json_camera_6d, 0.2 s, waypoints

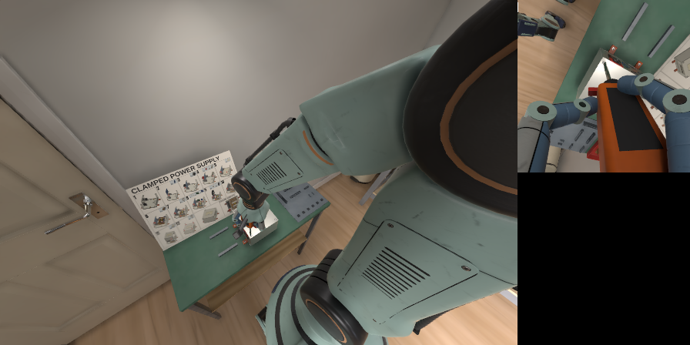R -18 161 589, -2 57 82, -56 -68 46, 33, tips 0 -13 143, 36 3 144, -13 21 146. Base. Camera 769, 0 -68 -73
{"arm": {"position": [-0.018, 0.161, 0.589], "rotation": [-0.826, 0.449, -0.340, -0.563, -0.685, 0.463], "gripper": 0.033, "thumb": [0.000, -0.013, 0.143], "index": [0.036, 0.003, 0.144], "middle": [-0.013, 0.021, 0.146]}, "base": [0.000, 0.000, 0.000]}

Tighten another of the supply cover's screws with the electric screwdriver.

{"arm": {"position": [-0.018, 0.163, 0.591], "rotation": [-0.827, 0.448, -0.340, -0.562, -0.686, 0.462], "gripper": 0.018, "thumb": [0.000, 0.010, 0.128], "index": [-0.006, -0.009, 0.123], "middle": [0.019, -0.005, 0.119]}, "base": [0.000, 0.000, 0.000]}
